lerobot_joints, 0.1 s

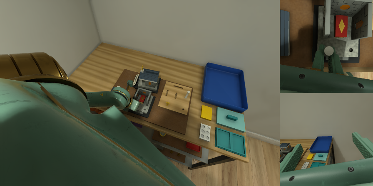R joints -20 46 59 112 -80 79 -76, 357 -467 475, 79 61 -7, 61 -79 9, 110. L joints -21 46 -18 125 30 -80 -100, 301 327 65, 44 12 -89, 26 -97 0, 10. Torso joints 462. Base. Head 46 55. Camera 81 51 669, 40 41 -82, 71 -70 0
{"right_j1.pos": -20.5, "right_j2.pos": 46.2, "right_j3.pos": 59.4, "right_j4.pos": 111.6, "right_j5.pos": -79.8, "right_j6.pos": 79.4, "right_j7.pos": -76.4, "right_grip.pos": 100, "left_j1.pos": -20.6, "left_j2.pos": 45.9, "left_j3.pos": -18.5, "left_j4.pos": 125.0, "left_j5.pos": 30.5, "left_j6.pos": -80.2, "left_j7.pos": -100.0, "left_grip.pos": 9, "t1.pos": 462.3, "forward.pos": 0.0, "left.pos": 0.0, "turn_left.pos": 0.0, "pan.pos": 45.6, "tilt.pos": 54.8}

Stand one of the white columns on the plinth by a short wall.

{"right_j1.pos": -20.5, "right_j2.pos": 46.2, "right_j3.pos": 59.4, "right_j4.pos": 111.6, "right_j5.pos": -79.8, "right_j6.pos": 79.4, "right_j7.pos": -76.4, "right_grip.pos": 100, "left_j1.pos": -20.5, "left_j2.pos": 45.9, "left_j3.pos": -18.5, "left_j4.pos": 125.0, "left_j5.pos": 30.4, "left_j6.pos": -80.3, "left_j7.pos": -100.0, "left_grip.pos": 25, "t1.pos": 462.3, "forward.pos": 0.0, "left.pos": -0.2, "turn_left.pos": 0.0, "pan.pos": 45.5, "tilt.pos": 54.8}
